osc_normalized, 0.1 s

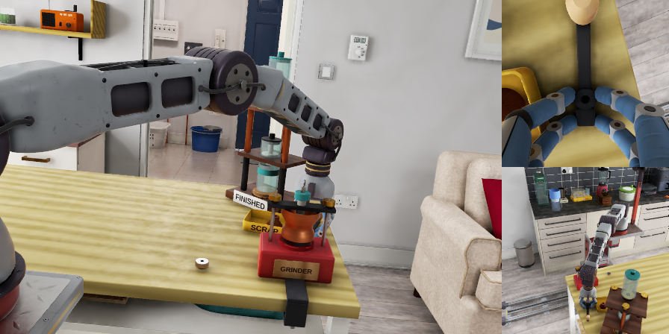R 828 -501 17, 0 0 -100, -33 -94 0, 20, tips 19 -18 147, 18 18 147, -18 18 147, -18 -18 147. Base. Camera -230 -342 454, 96 0 -26, 3 -100 10

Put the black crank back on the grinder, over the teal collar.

[0.000, 0.000, 0.000, 0.000, 0.000, 0.000, 0.96, 0.000, 0.036, -0.019, 0.000, -0.051, -0.026, 0.000, -0.050, -0.029, 0.000, 0.051, -0.029, 0.000, 0.000, 0.000]
